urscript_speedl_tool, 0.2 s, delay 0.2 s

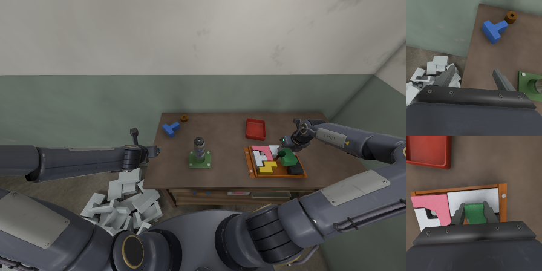R 428 637 427, -1 98 21, 100 0 0, 41. L -260 584 387, -7 77 64, 99 0 12, 90. Camera 700, 0 77 63, 100 0 0

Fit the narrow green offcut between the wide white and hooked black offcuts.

speedl(in_tool([-0.009, 0.000, 0.001, 0.00, 0.40, 0.00]), a=5) # right
rq_move(165) # right
speedl(in_tool([0.000, 0.000, 0.000, 0.00, 0.00, 0.00]), a=5) # left
rq_move(46) # left
